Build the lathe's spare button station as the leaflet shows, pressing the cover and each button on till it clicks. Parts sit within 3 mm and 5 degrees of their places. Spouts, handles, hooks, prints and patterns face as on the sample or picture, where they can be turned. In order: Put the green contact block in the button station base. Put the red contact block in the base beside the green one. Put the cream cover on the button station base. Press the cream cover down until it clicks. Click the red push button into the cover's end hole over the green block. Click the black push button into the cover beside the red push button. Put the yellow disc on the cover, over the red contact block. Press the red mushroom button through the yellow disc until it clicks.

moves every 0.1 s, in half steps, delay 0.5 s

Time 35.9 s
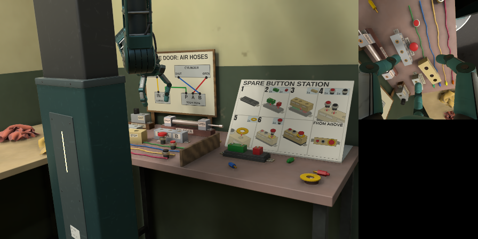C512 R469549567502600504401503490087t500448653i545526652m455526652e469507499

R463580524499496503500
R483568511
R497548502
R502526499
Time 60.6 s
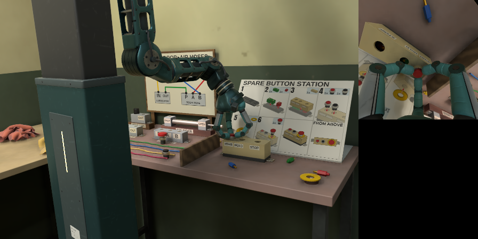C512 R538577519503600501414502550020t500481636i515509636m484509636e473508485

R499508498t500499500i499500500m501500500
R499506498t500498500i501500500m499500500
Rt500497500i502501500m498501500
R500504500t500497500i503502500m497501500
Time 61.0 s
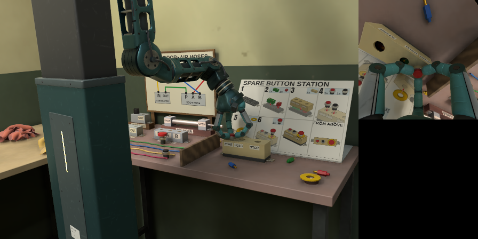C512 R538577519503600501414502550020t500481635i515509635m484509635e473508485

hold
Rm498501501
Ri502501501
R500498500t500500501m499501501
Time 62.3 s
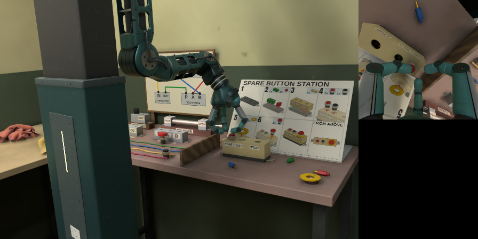C512 R531572520502600500414501550029t500477636i519511636m480511636e470508483

R394518503501500504500
R403534502
R419546501
R451548501
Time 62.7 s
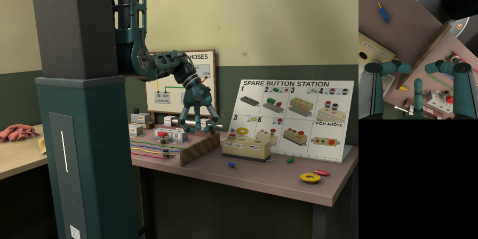C512 R511571520502600500414502550033t500475636i521512636m479512636e465507471

R479542502
R495526503
hold
hold
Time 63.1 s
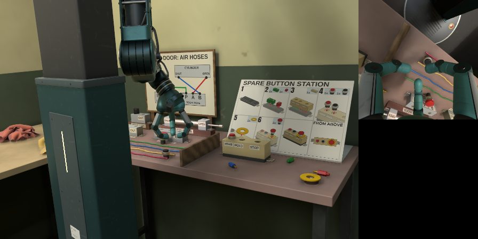C512 R487576521501600500414501550033t500475636i521512636m479512636e472506465

hold
hold
hold
hold
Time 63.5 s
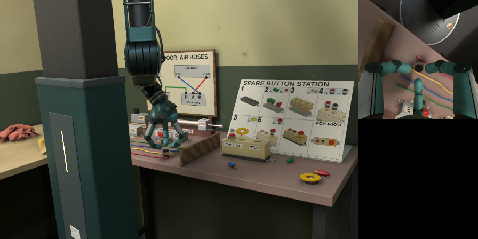C512 R483583521500600500414500550033t500475636i521512636m479512636e475506467

R499510498
R499520498t500503500i498499500m502499500
R497524499t500506500i496498500m504498500
R498520501
Ri496498500m504498500
Rt500503500i496498500m504498500
R500500500i496498500m504498500
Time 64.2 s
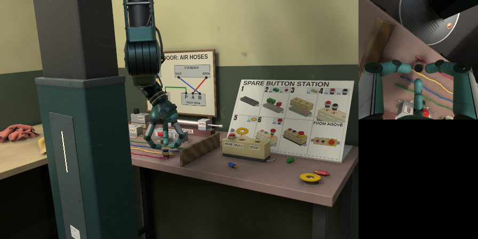C512 R483583521500600500414500550033t500475636i521512636m479512636e475506467

Rt500499500i499500500m501500500
Rt500501498i496498497m504497497
hold
Rt500503499i495497497m505497497
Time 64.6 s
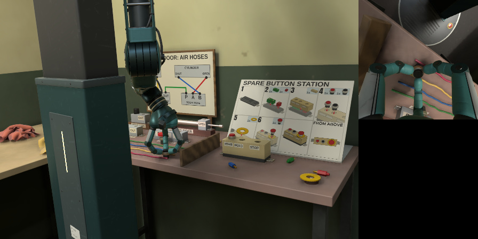C512 R482588521500600500414500550024t500480636i518510636m482510636e474507468

hold
R500498500
R500486500
R503468501
R509444499t500504498m505497497
R519426497
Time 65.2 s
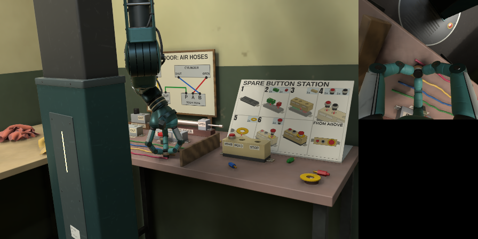C512 R482588521500600500414500550020t500481635i516509636m484509636e474507468

R540422495498502501500t500505497i495497497m506496496
R563430494498506501500i494496496m507495495
R583448491499508498500t500506496i493496496m508495495
R594464490499508498500
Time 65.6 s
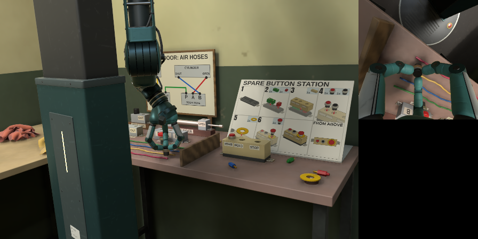C512 R483583521500600500414500550020t500481636i515509636m484509636e475506467

R602478490499508498500t500507495i492495495m509494494
R603488489501508497500
R605498488501508497500t500508495i491494494m510493493
R606502490499508498500t500509494i490494493m511493492
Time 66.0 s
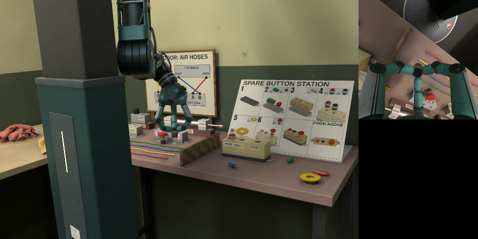C512 R491569520499600500415499552020t500481637i515509636m484509636e471506464

R606506490499510498500i490493493m511492492
R604512491499510498500t500510493i489493492m512492491
R595520492499508498500i488492491m513491491
R581528492501506497500t500511492m513491490
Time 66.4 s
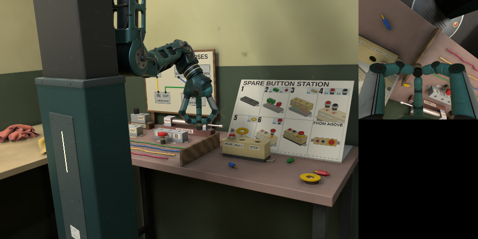C512 R514563517499600500418499558019t500481636i515509636m484509636e464507471

R552534495i487492490m514490489
R523532499t500512492i487491490m514490489
R507520500t500512491i486491489m515490488
Rt500513491i485490489m516489488
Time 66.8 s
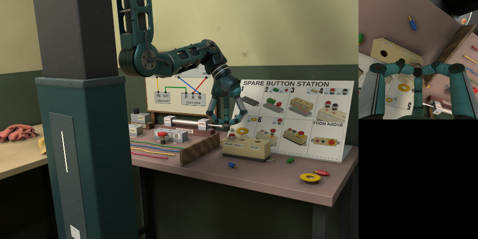C512 R536565515499600500423499563019t500481636i515509636m484509636e471508483

Rt500513490i485490488m516489487
Rt500514490i484490487m517488486
Ri484489486m517488485
Rt500515489i483489486m518488485
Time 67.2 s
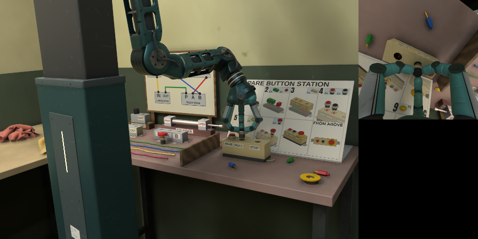C512 R545571514499600500424500565019t500481637i515509636m484509637e478508488

Ri483489485m518487484
Rt500516488i482488484m519487483
Ri482488484m519487483
R498502501499500498500i482488484m519487483
R497504502i482488484m519487483
R498508501i482488484m519486483
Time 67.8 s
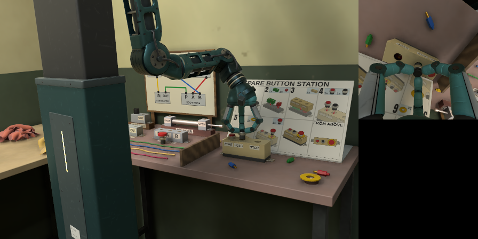C512 R545572514500600500424500565019t500481637i515508636m484509637e478508488

R498512501i482488484m519486483
R501514502i482488484m519486483
R501514502i482488484m519486483
R500514500i482488484m519486483
R499514498i482488484m519486483
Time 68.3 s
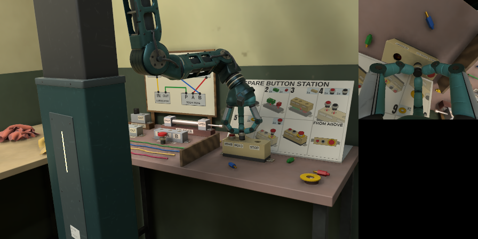C512 R545572514501600499424501565019t500481637i515508636m484509637e477508488

R500508500i482488484m519486483
Ri482488484m519486483
R500506500500500500500i482488484m519486483
Ri482488484m519486483
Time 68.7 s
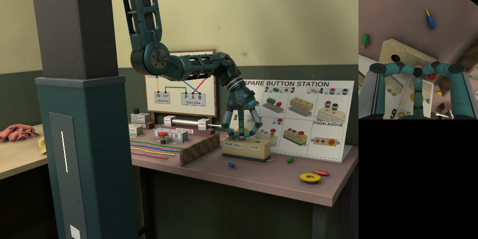C512 R545575514501600499424501565019t500481637i515508636m484509637e478508489

Ri482487484m519486483
Ri482487484m519486483
Ri482487484m519486483
R500510500t500516487i482487484m519486483
R500514500i482487484m519486483
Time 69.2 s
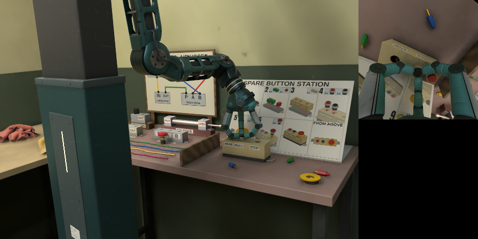C512 R545576514501600499424501565019t500481636i515509636m484509637e478508489

R498518501t500516488i482487485m519486483
R498522501i482487485m519486483
R500526500t500516490i480489484
R500530500
R498530501
R500530500
hold
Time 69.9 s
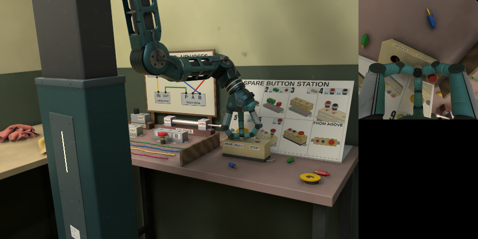C512 R545576514502600500424502565020t500481636i515509636m484509636e478508489

hold
R500522500
R500516500t500512493i485491489m516491489
R500512500t500504498i494497497m506496497
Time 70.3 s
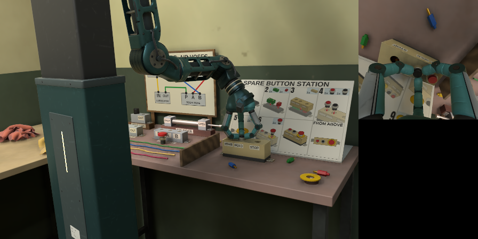C512 R545577514503600500424502565020t500481635i515509635m484509635e478508489

R500508500t500499500i499500500m501500500
R500506500t500498500i501500500m499501500
R500504500t500497500i502501500m498501500
Rt500497500i502501500m497502500
Ri502501500
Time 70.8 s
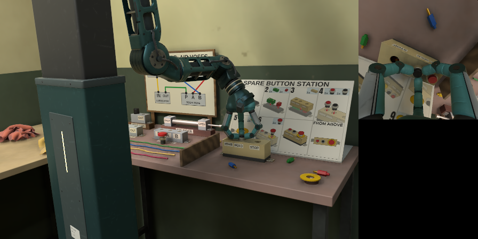C512 R545577514502600500424502565020t500481635i515509635m484509635e478508489

Ri503502501m498501501
Rt500500501
R500498500m499501501
R502488496t500500501
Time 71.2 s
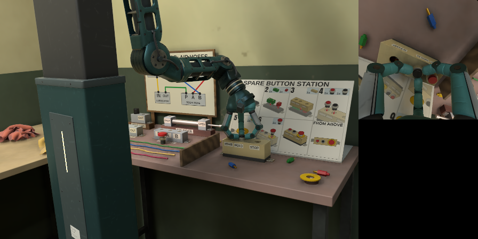C512 R545577514501600499424501565023t500478635i516509635m483510635e478508489

R509478485500498500500i501501501
R525480457
R540488430500496500500t500497500i503502500m497501500
R550494412500494500500t500492500i507504500m493504500
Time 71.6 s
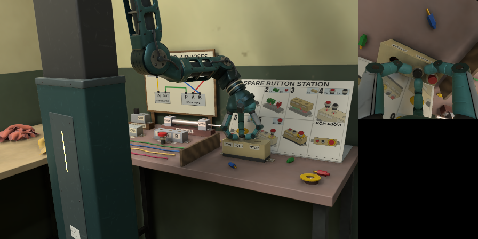C512 R545577514501600499424501565028t500477636i519511636m481511636e478508489

R554496407500492500500t500489503i509505503m490505503
R555498406500490500500
R555498406498490501500
R555500406497492499500
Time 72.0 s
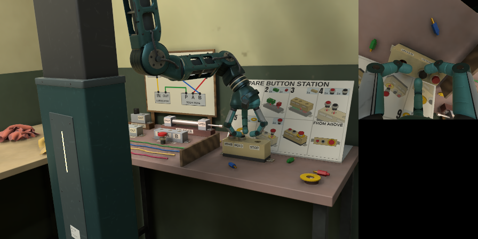C512 R549573508501600500423501564029t500477636i520512636m480511636e477508488

R554504404499492498500
R553510405499492498500
R552518408497492499500
R547532419498492501500
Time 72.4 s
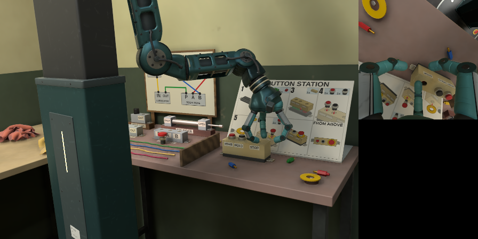C512 R560573488500600501419500559050t500466639i528516639m471517639e480508487

R539542431500494500500
R523544458
R509540485499498498500
R501524497
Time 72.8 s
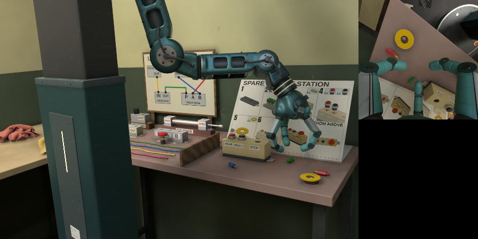C512 R572574468500600500416500554052t500466639i529517639m470517639e490506484

hold
hold
hold
hold
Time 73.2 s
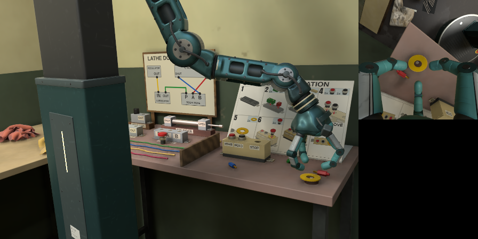C512 R578583456499600500414499551052t500465639i529517639m470517639e502503478

hold
R500510500
R498518501t500504497i498499497m502499497
R498522501t500506497i496498497m504498497
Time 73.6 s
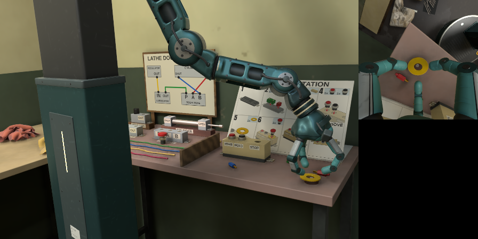C512 R578585456500600500414500550052t500465639i529517639m470517639e504502478

R500520500m504498498
Ri496498499m504498499
Ri496498500m504497500
Ri499500500
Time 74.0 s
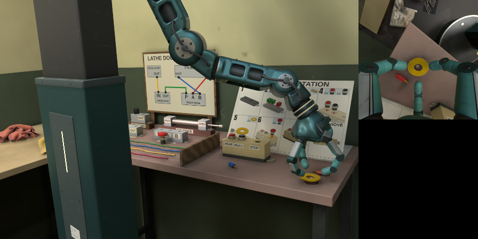C512 R579585456500600500414500550052t500465639i529517639m470517639e504502478

Rt500501500m501500500
Rt500503499i497499498m502499498
Rt500505498i494497497m504498497
Rt500501500i499499500m501499500
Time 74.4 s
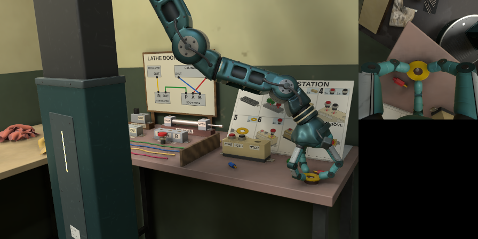C512 R579589456500600500414500550041t500471636i525514636m475515636e506501477

Ri500500501
R500498500t500500502i501501502
R500486500t500501500i498499500m501499500
R499472503t500501500i500500501m500500501
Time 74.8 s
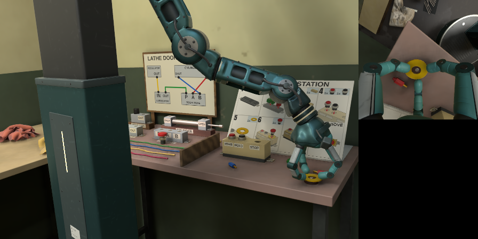C512 R578589456500600500414500550038t500473636i524514636m477513636e506501477

R494452513
R487440528
R475444553500496500500
R468458574500492500500
R461474586500490500500
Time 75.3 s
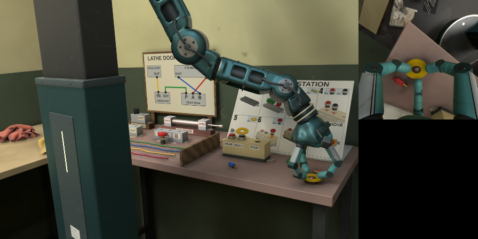C512 R578589456500600500414500550034t500474636i522513636m479512636e505501478

R460486589500490500500
R459496590500490500500
R459500590501490502500
R459502590501490502500
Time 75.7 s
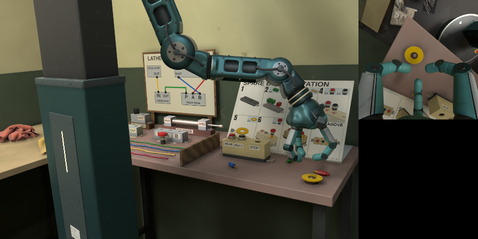C512 R577578460500600500413501550033t500475636i521512637m479512637e497505481

R460502589500490500500
R463502582500492500500
R466504573501494502500
R478508553
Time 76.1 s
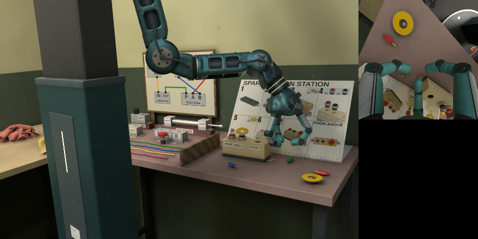C512 R568573478501600499410501544033t500475636i521512637m479512637e485507485

R487512530
R494508513
R499504503
hold
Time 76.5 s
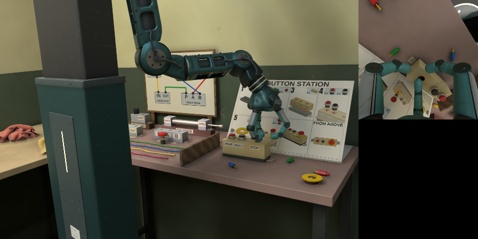C512 R559573499501600498407502537033t500475636i521512637m479512637e479508487

hold
hold
R507498486t500495501i505503500m495503500
R515500468500502500500t500490504i509505504m491505504
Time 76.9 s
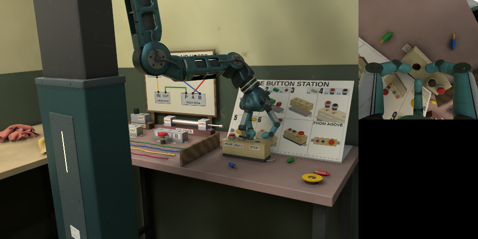C512 R555575507500600499406501535033t500475636i521512637m479512637e479508488

R527500446502506499500t500491505i508505504
R534500427500508500500m495503503
R541500413500508500500t500498501
R542502408500508500500
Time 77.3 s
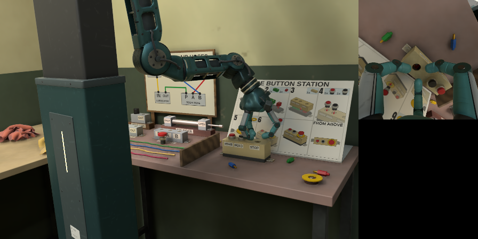C512 R555575507500600499406501535033t500475636i521512637m479512637e479508488

R543504405500510500500
R543506405499510498500
R545508405499510498500
R544512406498508501500
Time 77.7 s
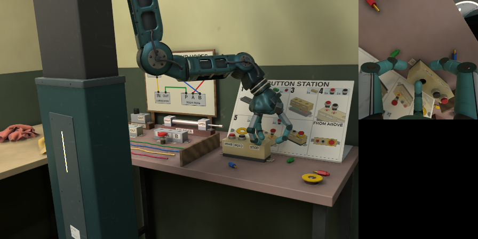C512 R560575496500600499408501539052t500465641i530517641m470517640e481508487

R541520413498508501500
R535526426499508498500
R521530452
R507530478
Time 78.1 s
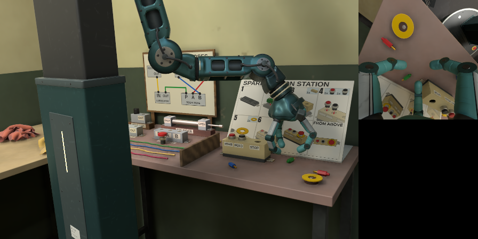C512 R569576476500600500411500545054t500465641i530518641m470518641e489507485

R501520494
hold
hold
hold
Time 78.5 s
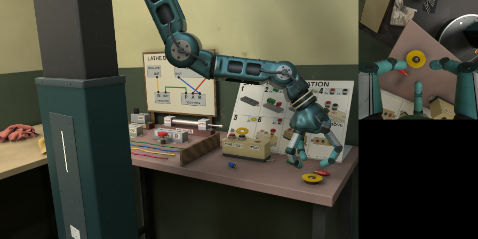C512 R579581456500600500414500551054t500465641i530518641m470518641e501503479

hold
hold
hold
R500510500
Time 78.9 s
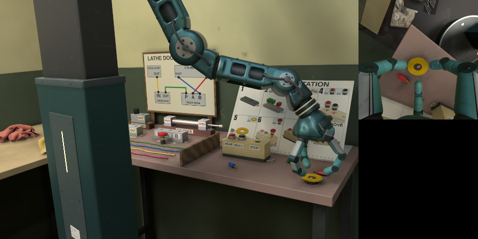C512 R579585455500600500414500551054t500465641i530518641m470518641e504502478

R502522499
R502524499
R503520501
R500512500
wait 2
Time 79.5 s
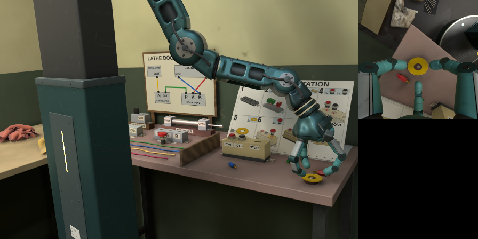C512 R579585455500600500414500551054t500465641i530518641m470518641e505502478

Rt500502497i498499496m502499496
Rt500506496i493496496m507496496
Ri496498497m504498497
Ri497498499m503498499
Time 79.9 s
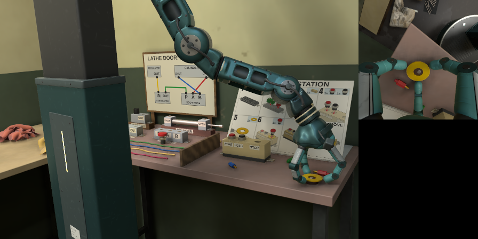C512 R580590455500600500414500551054t500465641i530518641m470518641e508500477

Rt500500499
Rt500498502i496498498m504498498
Rt500499502i494497497m505497497
Rt500501501i496497498
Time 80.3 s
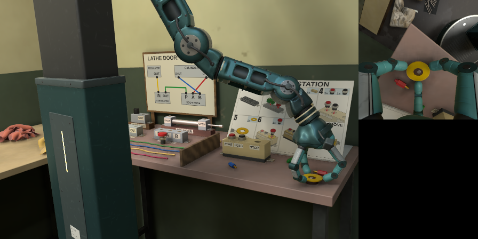C512 R579590455500600500414501551050t500466639i529517639m471517639e508500477

R500502500501500502500t500504498i495497498m505497498
Rt500505497m506496498
Ri494496498
R498502501t500505498i493495497m507495497
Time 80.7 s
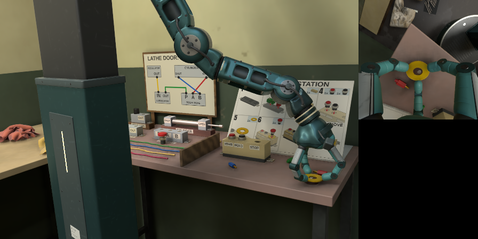C512 R580590455500600500414501551043t500469637i525515637m475515637e508500477

hold
hold
hold
R500488500
